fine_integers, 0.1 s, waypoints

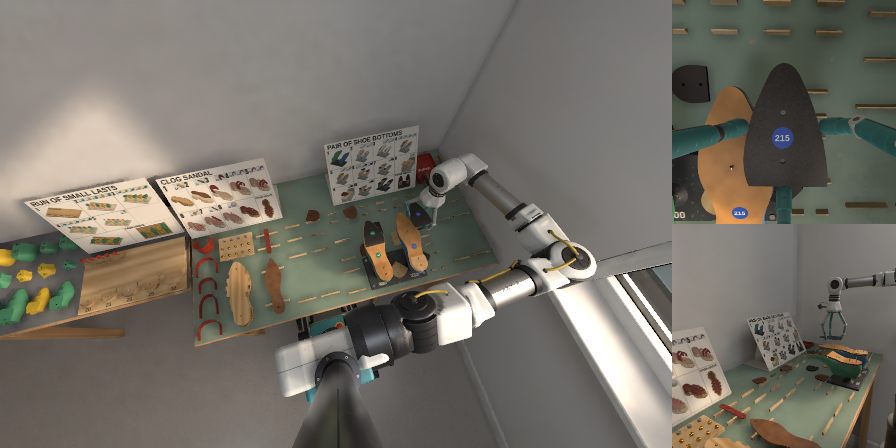R 378 -481 952, 0 -1 -100, -53 -85 1, 75, tips 0 -44 199, 38 22 199, -38 22 199. Base. Camera 52 -30 1879, 39 -11 -91, -29 -96 -1
37778,-48129,95228,30104,-8564,6,7484,0,-4381,19904,3814,2182,19945,-3789,2178,19937,0,0,0

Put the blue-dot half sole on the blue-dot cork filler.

35750,-42802,95392,30230,-8552,-294,6052,0,-4208,19885,3496,2057,19869,-3467,2037,19862,3,-13,0
